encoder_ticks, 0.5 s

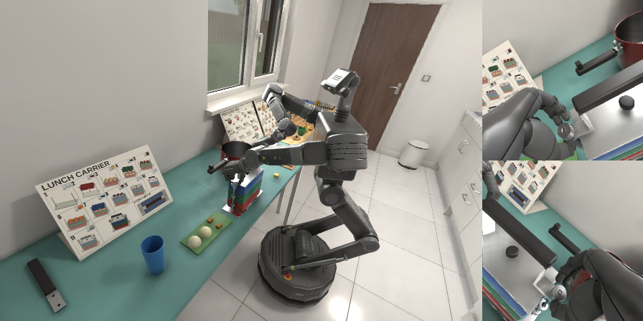R joints 113 8 -100 123 -116 89 -51, 367 62 195, 6 16 -98, 99 -14 4, 28, tips 15 25 123, 23 67 125, 7 69 125, -10 43 56, -22 42 51. L joints -25 124 16 118 107 -23 19, 453 262 192, -3 -17 -98, -92 38 -4, 29, tips 15 -25 124, 24 -68 125, 6 -69 125, -10 -40 59, -22 -39 53. Torso joints 260. Base. Camera 363 1037 764, 8 -85 -51, -99 -14 9
3331,2141,912,3452,730,3058,1465,28,15,25,123,23,67,125,7,69,125,-10,43,56,-22,42,51,1762,3456,2233,3388,3271,1790,2266,29,15,-25,124,24,-68,125,6,-69,125,-10,-40,59,-22,-39,53,260,0,0,2048

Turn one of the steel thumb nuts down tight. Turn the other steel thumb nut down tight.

3336,2210,897,3483,686,2926,1305,29,15,25,124,24,69,125,7,68,125,-10,39,59,-22,40,55,1822,3604,2116,3455,2892,1875,2868,30,15,-25,124,24,-69,125,6,-69,125,-10,-40,63,-22,-40,58,259,0,0,2048
